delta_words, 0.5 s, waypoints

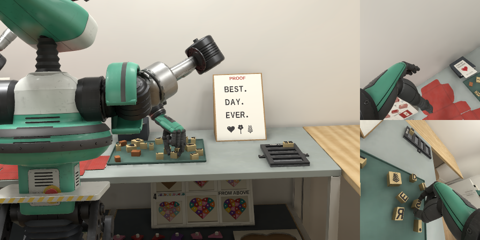R -40 525 1612, -6 99 -12, 92 1 -39, 11, tips 15 29 124, 15 65 125, 6 44 72, -10 40 64, -21 39 58. L -406 150 1786, 0 100 0, -1 0 -100, 96, tips 15 12 123, 21 -106 124, 4 -106 125, -13 -107 122, -28 -104 102. Base. Camera 551, -1 25 97, 100 4 0

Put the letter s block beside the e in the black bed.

R right 6 up 34 away 1 ccw 1 close 11t500511497i501489497m500500494r500500494l500500496 L right 0
